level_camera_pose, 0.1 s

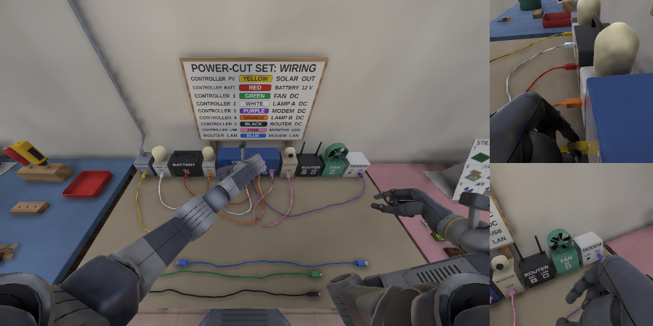R 381 411 247, -56 69 45, 63 0 78, 9, tips 15 30 124, 15 64 125, 6 43 74, -10 40 66, -21 39 59. L -100 628 531, -14 85 51, 97 1 25, 0, tips 12 -37 122, 16 -58 126, 6 -46 62, -10 -43 56, -22 -42 51. Base. Head 0 46. Camera 671, 0 72 70, 100 0 0
R595603312444569545563500578009t500500500i500500500m500500500r500500500l500500500 L475657383486585551597501525000t500500500i500500500m500500500r500500500l500500500 B500500500 E500500

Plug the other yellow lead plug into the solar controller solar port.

Rl500499499 L475657384487584552597501524000t508479491i504527488
